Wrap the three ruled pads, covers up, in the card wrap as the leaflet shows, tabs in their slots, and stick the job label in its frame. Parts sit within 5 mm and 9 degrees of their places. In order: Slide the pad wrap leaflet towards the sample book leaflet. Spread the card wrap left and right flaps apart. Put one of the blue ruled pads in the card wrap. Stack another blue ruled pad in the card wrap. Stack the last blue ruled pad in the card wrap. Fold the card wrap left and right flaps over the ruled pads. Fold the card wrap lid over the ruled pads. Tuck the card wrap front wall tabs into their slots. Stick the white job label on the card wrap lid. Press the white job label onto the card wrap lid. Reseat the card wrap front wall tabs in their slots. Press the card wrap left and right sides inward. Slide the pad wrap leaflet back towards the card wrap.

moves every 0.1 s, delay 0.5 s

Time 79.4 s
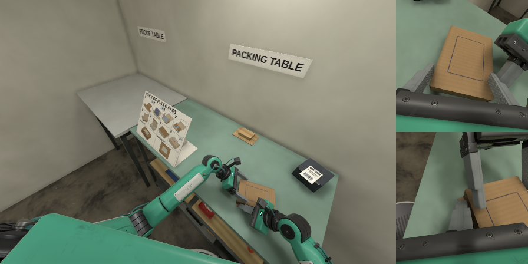C545 R548671303447567552550475583000e601648185 L559665319578557472472491404101e444655278

R539474487497508510500 L493482503502501499491
R545479494496507509500 L482474501508505497500
R546481498496507508500 L472472500509502497500
R546482499497507508500 L467474500507497498500
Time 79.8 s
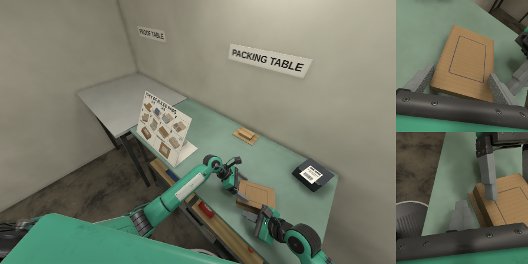C545 R549666294447566553551476582000e602644177 L559665319577557472476485404101e445655278

R546482497497507508500 L465476499506493498500e473504487
R544483497497506508500 L466479498505493498500e475504485
R527490498498504505500 L479487498503495499500
R509496500
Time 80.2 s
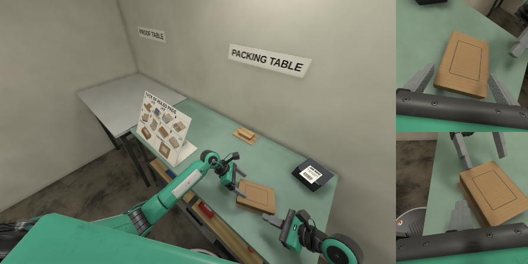C545 R567656290444562555563488577000e611633168 L554657321577558474474491404100e443654280

hold
L499500500
hold
hold
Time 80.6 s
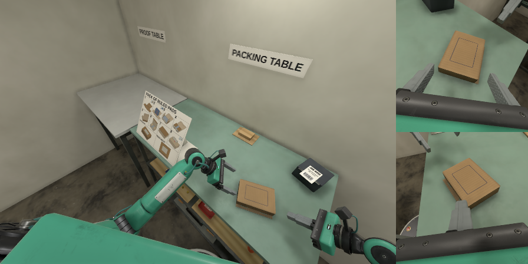C545 R587648289442558558570500571000e619625164 L541648321581557486483500401100e432655276

R498499498
R498499498 L498499499
hold
hold
